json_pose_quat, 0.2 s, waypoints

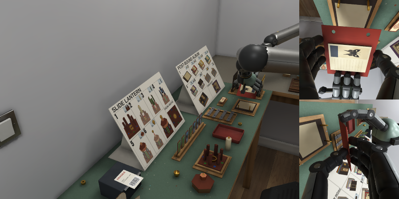R 441 -82 163, 1 91 -42, 0 42 91, 1, tips 0 -12 146, 23 7 148, 0 7 148, -23 7 148. L 441 -22 129, -4 -59 -80, 100 -3 -3, 95, tips 0 58 145, 23 -55 147, 0 -55 147, -23 -55 147. Base. Camera 213 1349 785, 47 -75 -47, -86 -51 -5
{"right": {"position": [0.441, -0.082, 0.163], "rotation": [0.004, 0.003, 0.844, 0.536], "gripper": 0.001, "thumb": [0.000, -0.012, 0.146], "index": [0.023, 0.007, 0.148], "middle": [0.000, 0.007, 0.148], "ring": [-0.023, 0.007, 0.148]}, "left": {"position": [0.441, -0.022, 0.129], "rotation": [0.209, 0.678, 0.665, -0.233], "gripper": 0.095, "thumb": [0.000, 0.058, 0.145], "index": [0.023, -0.055, 0.147], "middle": [0.000, -0.055, 0.147], "ring": [-0.023, -0.055, 0.147]}, "base": [0.000, 0.000, 0.000]}

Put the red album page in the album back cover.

{"right": {"position": [0.441, -0.081, 0.163], "gripper": 0.019, "thumb": [0.000, -0.021, 0.145], "index": [0.023, 0.018, 0.147], "middle": [0.000, 0.018, 0.147], "ring": [-0.023, 0.018, 0.147]}, "left": {"position": [0.440, -0.023, 0.129], "rotation": [0.210, 0.676, 0.667, -0.233], "gripper": 0.082, "thumb": [0.000, 0.049, 0.146], "index": [0.023, -0.051, 0.147], "middle": [0.000, -0.051, 0.147], "ring": [-0.023, -0.051, 0.147]}}
